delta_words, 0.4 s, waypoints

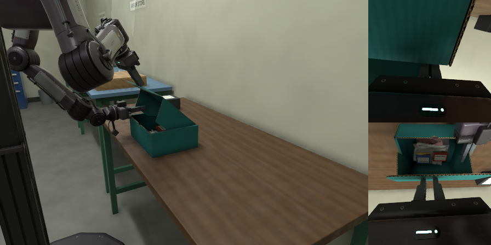R -172 169 957, 41 86 29, -57 0 82, 15. L -193 313 1108, 84 -3 53, -53 6 84, 3. Base. Camera 446, 0 33 94, 100 0 0

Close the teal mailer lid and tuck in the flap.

R left 5 down 16 near 2 tipaway 2 cw 1 tipright 2 L right 1 up 2 tipaway 0 open 2 B500500500
